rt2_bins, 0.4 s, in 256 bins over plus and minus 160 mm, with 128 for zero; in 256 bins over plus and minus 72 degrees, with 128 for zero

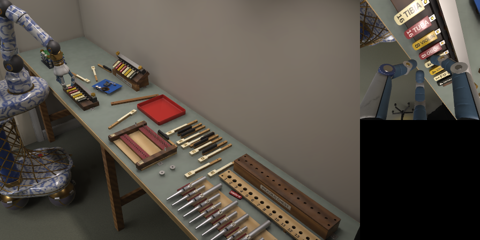R 270 -251 97, 9 -4 -100, 52 -85 8, 25, tips 0 -15 147, 27 16 149, -13 8 147. Base. Camera -274 -2200 1153, 47 67 -57, 81 -58 -2

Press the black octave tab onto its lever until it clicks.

0 132 118 128 129 129 128 239 128 132 128 120 123 126 131 126 128 128 128 128
